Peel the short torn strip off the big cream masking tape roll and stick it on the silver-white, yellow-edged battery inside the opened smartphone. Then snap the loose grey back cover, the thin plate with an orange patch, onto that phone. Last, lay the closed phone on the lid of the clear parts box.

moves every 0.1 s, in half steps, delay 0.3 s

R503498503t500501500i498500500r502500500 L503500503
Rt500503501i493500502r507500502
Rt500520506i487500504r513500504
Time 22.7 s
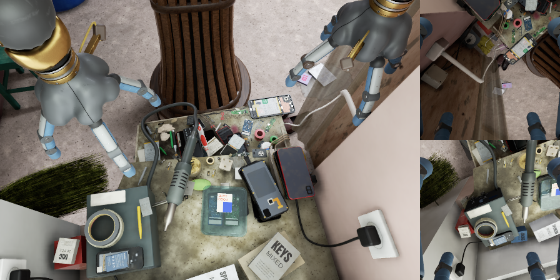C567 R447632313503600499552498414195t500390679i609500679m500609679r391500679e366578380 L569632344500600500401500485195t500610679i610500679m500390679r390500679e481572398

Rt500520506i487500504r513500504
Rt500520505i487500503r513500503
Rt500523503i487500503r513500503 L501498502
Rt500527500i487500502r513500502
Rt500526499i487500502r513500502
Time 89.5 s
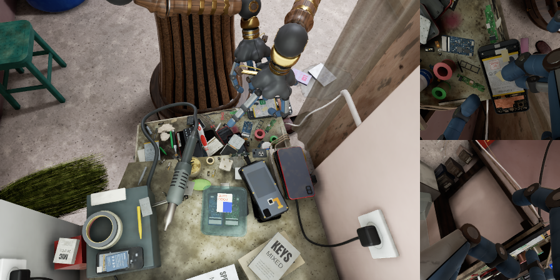C567 R540737410515582444521442421050t500535622i555500679m501605681r445500679e434644430 L542715374490599493439500579049t500534664i646500658m500466664r354500658e586643476

Rt500500499
hold
R499500502
hold
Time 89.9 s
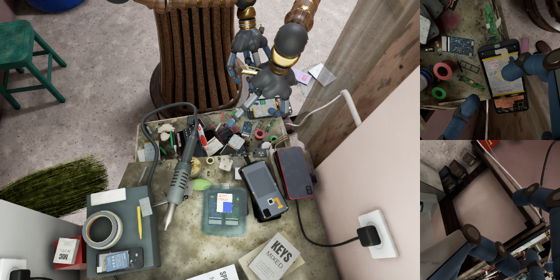C567 R537736418515582444521442421050t500535623i555500679m501604681r445500679e432645432 L542715374490599493439500579049t500534664i646500658m500466664r354500658e586643476

hold
R498498501t500500502 Lt500491502i504500496m500505501r496500496
Rt500500501 Lt500494505i497500503m500489504r504500503
Rt500499500 Lt500494505i489500509m500489504r511500509
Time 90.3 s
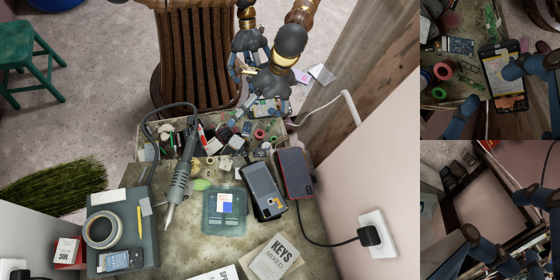C567 R537736418514582444521442421050t500535621i555500679m501604681r445500679e432645433 L542715374490599493439500579049t500534664i646500658m500466664r354500658e586643476

Lt500488497i489500509m500489504
Rt500500499 Lt500484493i491500507m500489504r511500508
Lt500484491i499500500m500489503r512500508
Lt500486493i503500498m500489503r512500507
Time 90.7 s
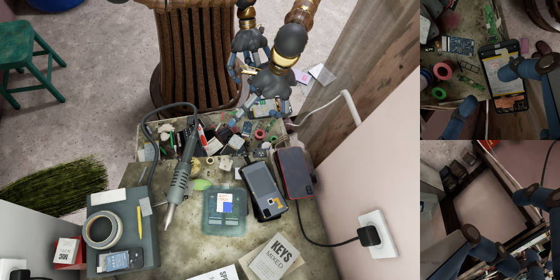C567 R537736418514582444521442421050t500534622i555500679m501604681r445500679e432645433 L542715374490599493439500579049t500527669i639500664m500458668r360500662e586643476

Rt500500502 Lt500489494m500488502r511500506
Rt500500501 Lt500489494i504500497m500488502r509500505
Rt500500499 Lt500488493i500500499m500488502r508500504
Rt500500499 Lt500488491i498500502m500488501
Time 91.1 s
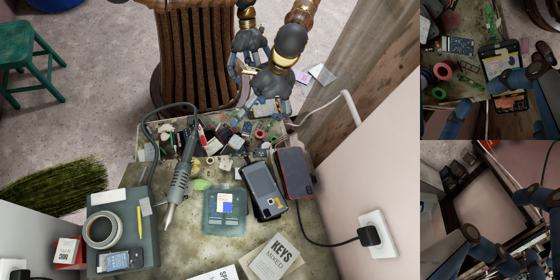C567 R537736418514582444521442421050t500535622i555500679m501604681r445500679e432645433 L542715374490599493439500579041t500506659i631500669m500445672r374500672e586643476

Lt500487489i494500504m500488501r504500501
Lt500488487i491500505m500488500r503500501
Lt500488487i494500503m500488500r503500501
Rt500500502 L496498501t500489486i496500502m500488499r504500501
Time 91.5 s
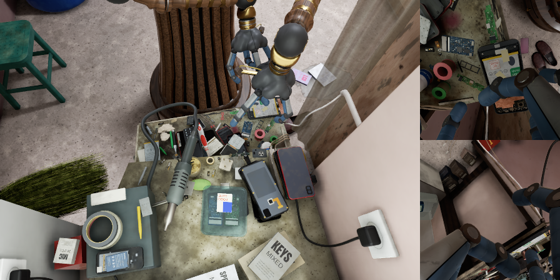C567 R537736418514582444521442421050t500535622i555500679m501604681r445500679e432645433 L542715374490599493439500579041t500491649i632500669m500430675r383500676e586643476

Rt500500501 Lt500490487i495500502m500488499
Rt500500499 Lt500491486i494500503m500488498r503500501
Lt500493489i495500502m500488498r504500501
Li495500502m500488497
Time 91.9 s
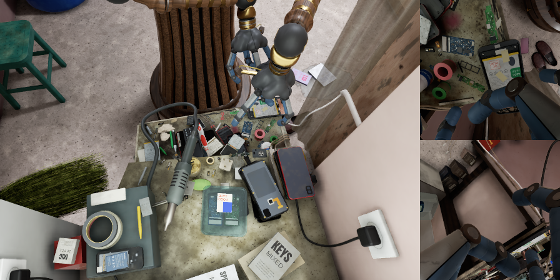C567 R537736418514582444521442421050t500534623i555500679m501604681r445500679e432645433 L542715374490599493439500579040t500475631i624500673m500415674r388500678e586643476

Lm500488497r503500500
L496490501500502500500i496500501m500488497r503500500
Rt500500502 L492478502499506498500i496500501m500491498r503500500
Rt500500501 L482464503501514496500i496500501m500493498r504500500
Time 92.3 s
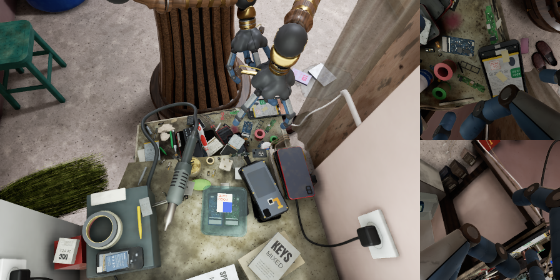C567 R537736418514582444521442421050t500535622i555500679m501604681r445500679e432645433 L542715374490599493439500579047t500467619i617500676m500400672r392500679e586643476

Rt500500499 L468450503504526493500t500500499i496500501m500494499r504500500
L455444496506536490500i496500501r505500500e482502449
L456450485503542489500i496500501m500496499r505500500e476500442
L460454476501544489500i496500501m500496500r505500500e492490434
